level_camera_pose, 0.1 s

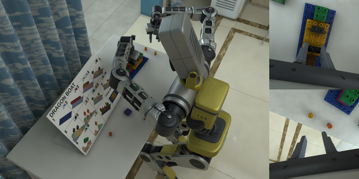R 119 1192 1316, 0 100 1, -99 0 -14, 41. L -20 1214 1152, 14 96 24, 85 0 -53, 31. Base. Camera 1274, 0 79 61, 100 0 0
R530798579500600501401500486041 L495804538514596524585500447031 B500500500

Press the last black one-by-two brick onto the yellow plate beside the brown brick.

L495805538515596524585500447021
